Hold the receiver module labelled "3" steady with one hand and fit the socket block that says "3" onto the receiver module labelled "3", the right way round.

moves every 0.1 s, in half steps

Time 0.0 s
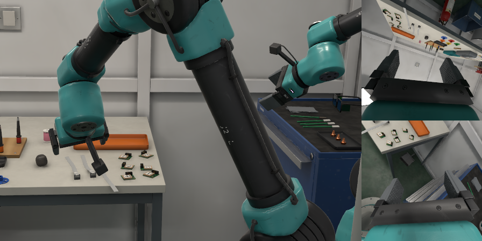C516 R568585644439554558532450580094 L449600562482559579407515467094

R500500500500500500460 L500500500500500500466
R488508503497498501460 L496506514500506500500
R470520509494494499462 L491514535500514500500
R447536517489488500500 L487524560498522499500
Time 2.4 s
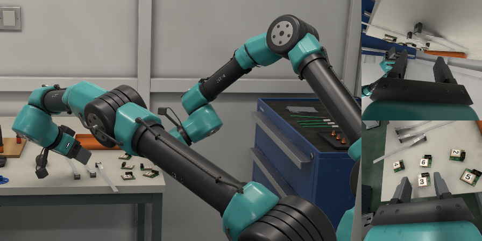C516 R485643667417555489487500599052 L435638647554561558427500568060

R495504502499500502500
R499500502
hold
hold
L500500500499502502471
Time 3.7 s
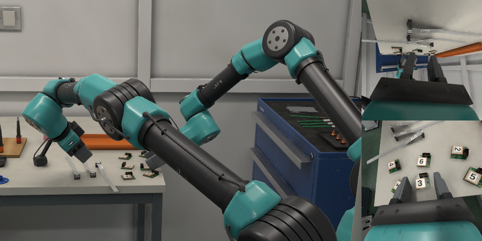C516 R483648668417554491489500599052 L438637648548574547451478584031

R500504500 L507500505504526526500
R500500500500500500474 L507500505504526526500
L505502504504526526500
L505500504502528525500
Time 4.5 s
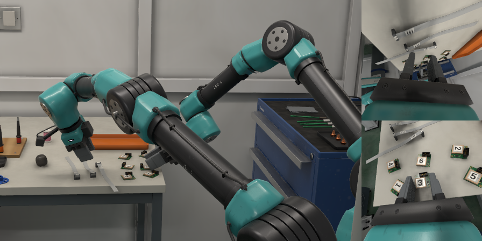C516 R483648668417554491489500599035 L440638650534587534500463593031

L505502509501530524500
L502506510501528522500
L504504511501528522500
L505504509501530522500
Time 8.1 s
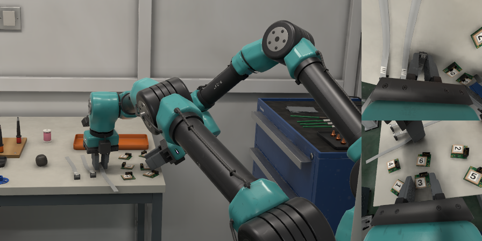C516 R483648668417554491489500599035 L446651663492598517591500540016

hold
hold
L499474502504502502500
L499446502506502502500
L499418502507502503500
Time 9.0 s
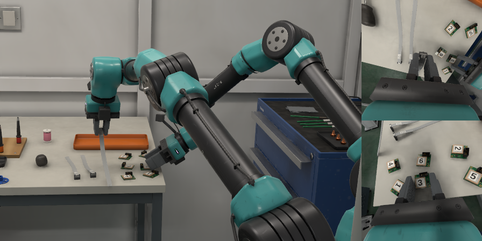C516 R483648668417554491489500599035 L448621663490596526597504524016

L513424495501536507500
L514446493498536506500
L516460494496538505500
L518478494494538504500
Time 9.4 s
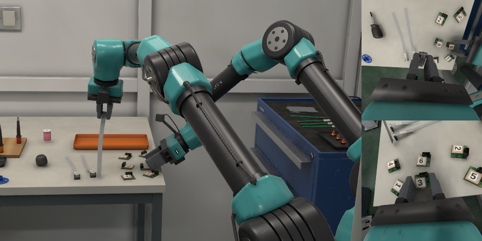C516 R483648668417554491489500599035 L451610662493596527600508496016

L518490493494536504500
L519498491494538504500
L518500493493536501500
L518500493493536501500
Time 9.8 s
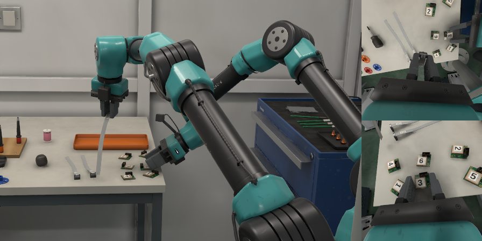C516 R483648668417554491489500599035 L455610660498597523594510468016

L519502491493538501500
L518498488493538501500
L519500491494536499500
L518500493496536500500
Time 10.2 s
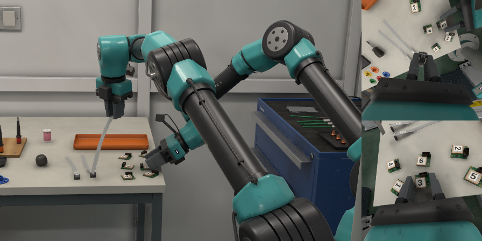C516 R483648668417554491489500599035 L459609658503598519581508443016

L519502491496538500500
L519500491496538498500
L519500491494538498500
L519500491496538498500
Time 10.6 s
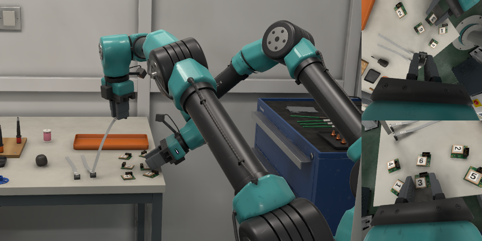C516 R483648668417554491489500599035 L463610656508599514561506421016

L519500491496538498500
L518500493497536497500
L518502493497536497500
L517500492499538497500
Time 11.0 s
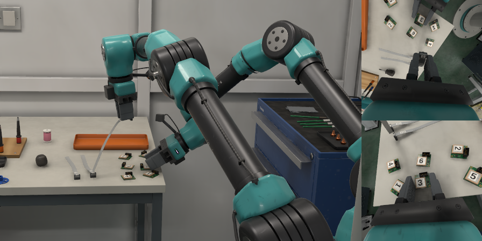C516 R483648668417554491489500599035 L467610654513599509537503407016

L518500494500538496500
L517514501500536496500
L516532509500532496500
L512560523497520497500
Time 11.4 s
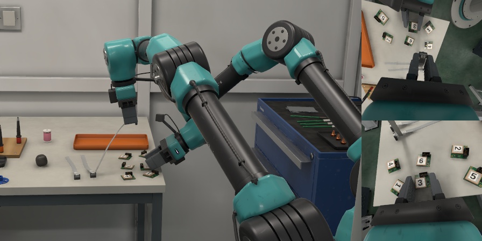C516 R483648668417554491489500599035 L471614655518598505513503401016

L510588533
L508602536496500498500
L505596535
L506590533
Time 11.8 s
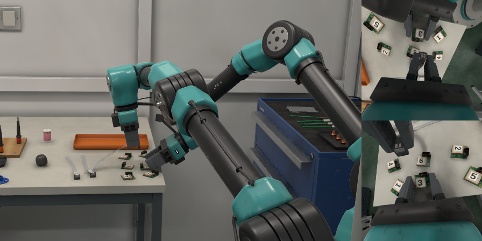C516 R483648668417554491489500599035 L472635663519598502512500401016

L504574526500498500500
L503550519
L502532512
L500516504
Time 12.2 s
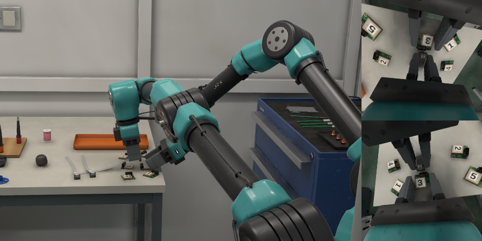C516 R483648668417554491489500599035 L473645666519598502512500401016

L499506502
hold
hold
L504504502
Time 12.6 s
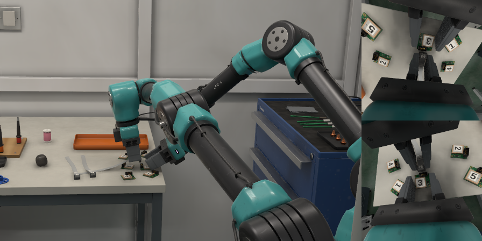C516 R483648668417554491489500599035 L473646667519598502512500401016

L507508503
L507510503
L503508503
hold
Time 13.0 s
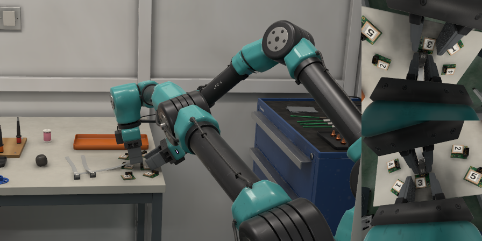C516 R483648668417554491489500599035 L474648667519598502512500401016

L502502501
hold
L500500500
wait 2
L500502500
L499504502
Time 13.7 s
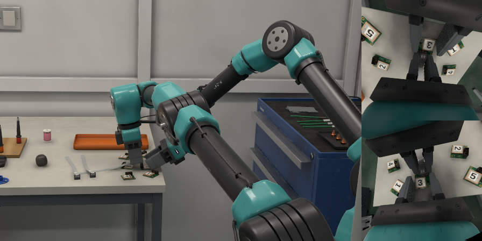C516 R483648668417554491489500599035 L474648667519598502512500401016

L499506502
L500508500
L500508500
L500512500
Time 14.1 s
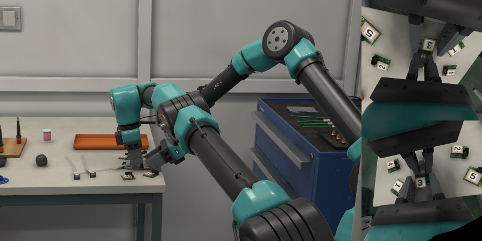C516 R483648668417554491489500599035 L474648667519598502512500401016

L502516501
L502518501
L500520500
L500520500
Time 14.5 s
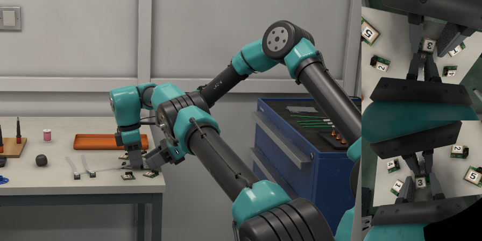C516 R483648668417554491490500599035 L474649667520598503512500401016

L500520500
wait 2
L500508500
L500502500499500502510
L500500500499500502506
hold
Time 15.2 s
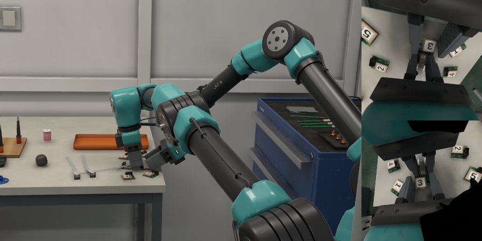C516 R483648668417554491489500599035 L474650667519598502512500401022

hold
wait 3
L500494500
L500490500
L502486501
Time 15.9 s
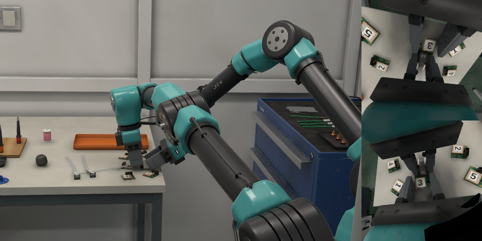C516 R483648668417554491489500599035 L474649667519598502512500401022

L504486502
L504490502
L502496501
hold
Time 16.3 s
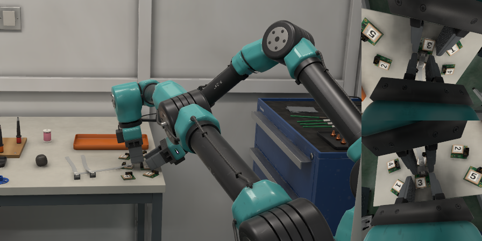C516 R483648668417554491489500599035 L475646668519598502512500401022

L500500500500500500485
hold
hold
hold
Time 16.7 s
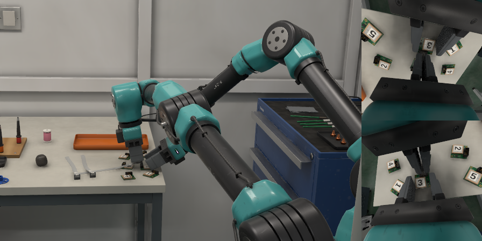C516 R483648668417554491489500599035 L475646668519598502512500401004

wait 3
L500502500
L500506500
L500508500
L500510500
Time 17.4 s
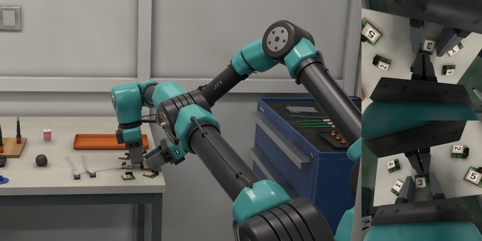C516 R483648668417554491489500599035 L475647668519598502512500401004

L500510500
L500512500
L500516500
L500520500
L500522500
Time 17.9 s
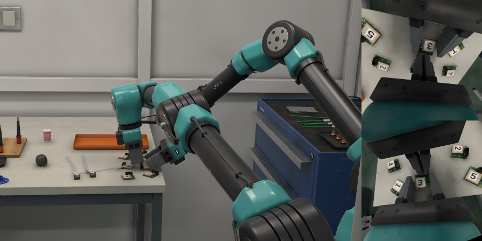C516 R483648668417554491489500599035 L475648668519598503512500401004

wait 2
L500510500
R500500500500500500510 L500498500499500502523
R500500500500500500509 L500496500
L500498500500500500500
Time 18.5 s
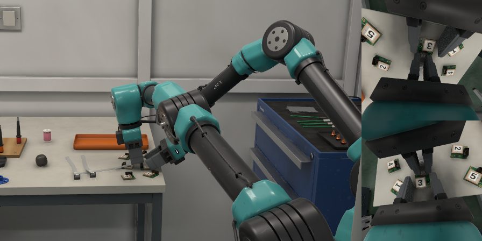C516 R483648668417554491489500599044 L475648667519598502512500401017

L500500500
hold
hold
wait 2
L500498500
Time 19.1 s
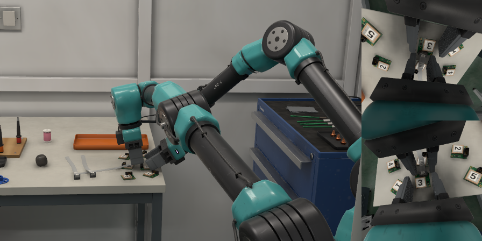C516 R483648668417554491489500599044 L475648667519598502512500401027

R504494500 L500494500
R508488501 L500490500
R516482503 L498482499
R521478502 L498478499
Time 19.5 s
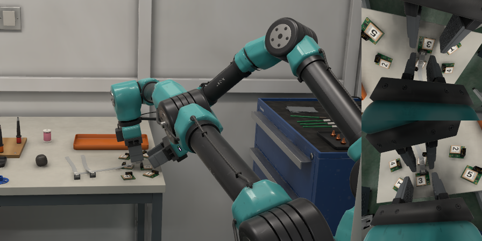C516 R486645668417554491489500599044 L474645667519598502512500401027

R524476504 L500480500
R530478506 L499486502
R540474508 L500480500502500501500
R548468510 L500472500
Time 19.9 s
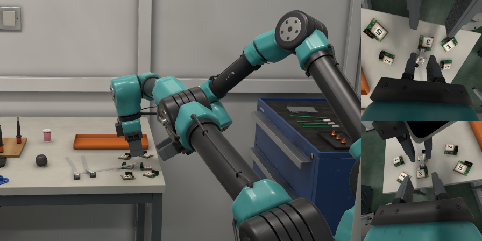C516 R494640669416554491489500599044 L474640667519598503512501401027

R551464507501502503500 L500460500502498501500
R553464508 L502460501502498501500
R548468505 L500458500504500502500
R540476502 L500466500
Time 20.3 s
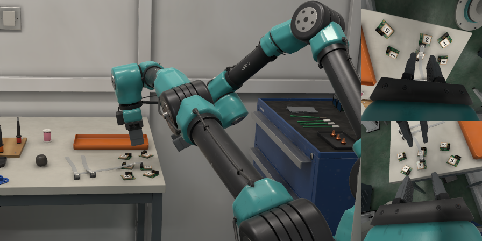C516 R504632671416553492490499600044 L474632667518598505513503401027

R528484501 L498474499502500501500
R519488502 L500482500
hold
R502498501
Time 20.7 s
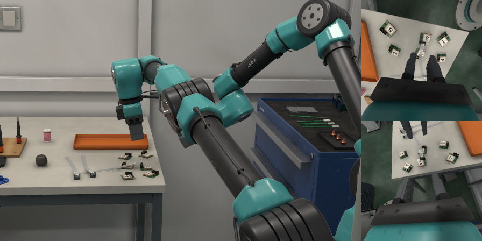C516 R508630671416553492490499600044 L474628667518598506513503401027

L500500500
hold
hold
hold
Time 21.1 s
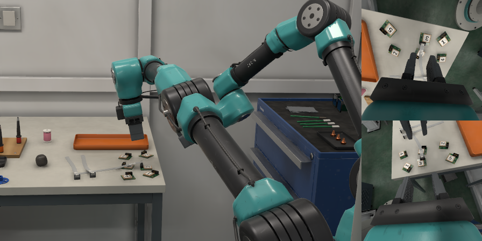C516 R508630671416553492490499600044 L475628667518598506513503401027

hold
hold
hold
hold
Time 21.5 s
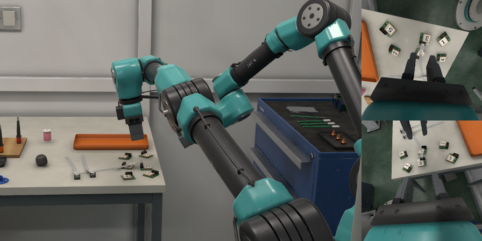C516 R508630671416553492490499600044 L475628667518598506513503401027

done
